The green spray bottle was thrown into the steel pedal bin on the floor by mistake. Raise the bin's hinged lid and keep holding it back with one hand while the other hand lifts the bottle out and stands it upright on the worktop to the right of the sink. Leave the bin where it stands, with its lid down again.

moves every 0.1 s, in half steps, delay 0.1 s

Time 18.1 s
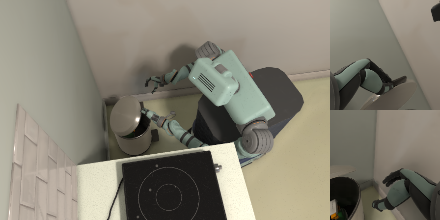C563 R489879475457583463439504579050t513508604i518570606m504571605e589837505 L483864434438549561564577503001t513473604i517460605m503458604e578846360

R514486529503494505500 Li500510496m500502500
hold
hold
R501496498 L499498498t502489497i498506497
L501498498t503488497m500503499
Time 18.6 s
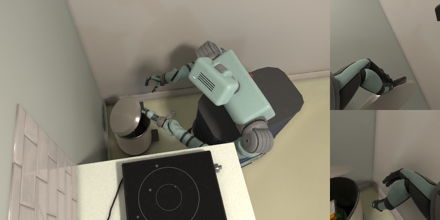C563 R490877479456582463437502578050t513508604i518570606m504571605e592833508 L483864434438549562564577504000t512473604i518465603m503459604e578846360

Le504502507
L500498500
L502496499t503488497m501505498
hold
Le507502513
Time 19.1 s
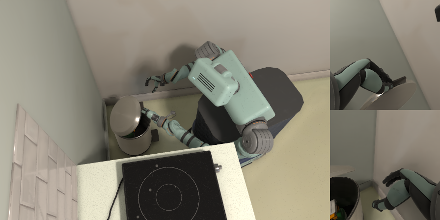C563 R490877479456582463437502578050t513508604i518570606m504571605e592833508 L483864434438549562564577504000t512472605i517464603m504459605e579847361

Le514504523
Le514502521
Lt504490497i500503499m500505497e508502516
Lt504492497i500502499
hold
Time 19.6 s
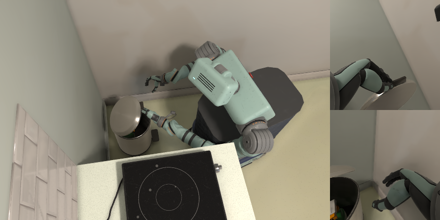C563 R491877479456582463437502578050t513508604i518570606m504571605e592833508 L483864434438549562564577504000t512472605i518464603m503459605e583848365

Lt504491497
Li500499501
hold
L498492499
L491484498502500499500
R498500494499502498500 L482474496504498499500t503489497i500502499
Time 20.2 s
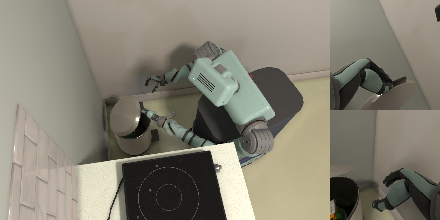C563 R490877479456582463437501578050t513508604i518570606m504571605e592833508 L482863434438549562564577504000t513473604i518464603m503459605e582847365

R495502487 L474466494506498498500t503488497i499502499m501506497
R490508476497504495500 L465460493508498498500e469488500
R484516461496506491500 L459456492508496498500t503490497i499502499e463484501
R478522446495508489500 L452454492507496496500t503492498m500505497e460480506
R473526437493510487500 L446454489507496496500t503491497e455474510
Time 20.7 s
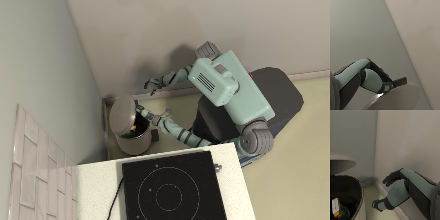C563 R488880473459583463440506580050t513508604i518570606m504571605e588838503 L474855433438546563565575509000t513472604i517463603m504459605e577845366

R472528433493510487500e447542439 L441456488509496496500t503490497m500506496e451470509
R475528434495510489500e443532455 L439458489509494494500t502489497i500503499e443464504
R478530440496506493500e451524461 L439464489509494494500m500507496e439460497
R484534446497504495500e456516472 L441468488509494494500t502490497e433452490
R490534453e459510484 L446474489509496494500e434448486
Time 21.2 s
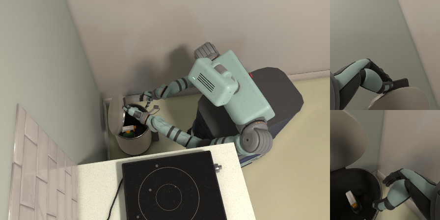C563 R480890454465585461448517584050t513508604i518570606m504571605e573849487 L456843429438544565569570518000t514470604i518463604m505459605e560834367

R492530461e469508485 L450480492507496494500t502493498m500506496e439444489
R495522472 L461484494505496495500t501494498i499502499m500506497e449450495
R499514482 L471488493503496495500e463458499
R499506490 L482492494t501493498i499503499m499507496
L495494497502498499500m499506496
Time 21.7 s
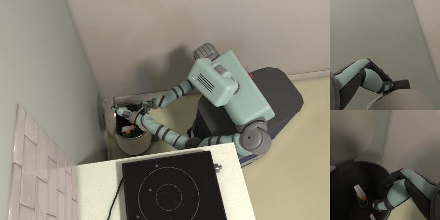C563 R478898446465585461449517584050t513508604i518570606m504571605e568850484 L444839427438544565572565524000t515471604i517463603m505459605e548822366

Lt501493498i500502499
Lt501492498i500503499
Lt501491497i500504498
R498500499502502499500 L504496499m502507496
R490508494 Lt500491497m502508496
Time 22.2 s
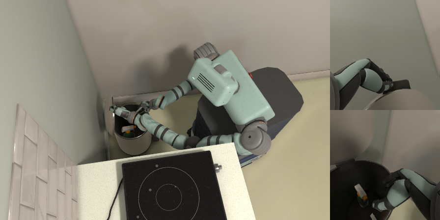C563 R478898446465585461449517584050t513508604i518570606m504571605e568850484 L444839427438544565572565525000t515470604i518463604m502459605e548822366

R480522489504506499500 Lt500493498i499502499m501507496
R468536481506510498500e447508472 Lt499494498
R459546478506512498500e431504473 Lm500506496
R455548479506512498500e431504458 Lt500493498i499503499m502507496
R455548479508514498500e436502444 Lt500492498
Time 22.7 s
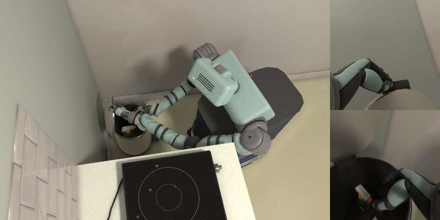C563 R468910441463588469458514590050t513508604i518570606m504571605e555852475 L443839427438544565572565525000t514470604i518463604m503459605e548822366

R457550476508514498500e432496439 Lt500491497i499505498m501508495
R459548478506512498500t500503500i500499500m500499500
R464544482506510498500t500510500i500494500m500497500
R474542486504506499500t500503500i500498500m500499500 Li499503498
R483538490t501510499i500493499m500496500
